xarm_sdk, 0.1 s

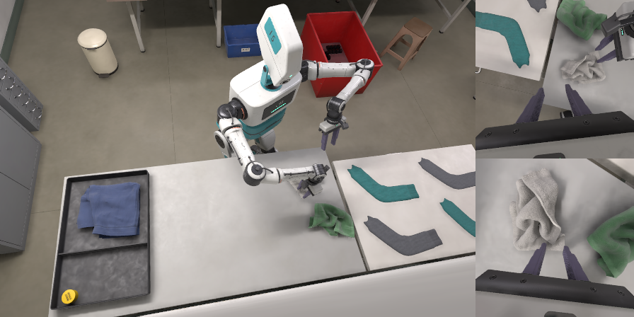R 504 -72 35, 0 -1 -100, 98 -19 0, 44. L 416 151 179, 31 -5 -95, -15 -99 0, 55. Base. Camera 637 -738 1429, -32 33 -89, 62 78 7
right.set_servo_cartesian([504.1, -71.8, 34.7, 179.9, 0.4, 78.9])
right.set_gripper_position(292)
left.set_servo_cartesian([415.6, 151.3, 179.3, 179.9, -18.1, -8.4])
left.set_gripper_position(368)
base.move(0.0, 0.0, 0.0)

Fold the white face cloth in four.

right.set_servo_cartesian([501.1, -72.8, 28.7, 179.9, 0.4, 82.4])
left.set_servo_cartesian([415.7, 151.2, 179.4, 179.9, -18.1, -8.4])
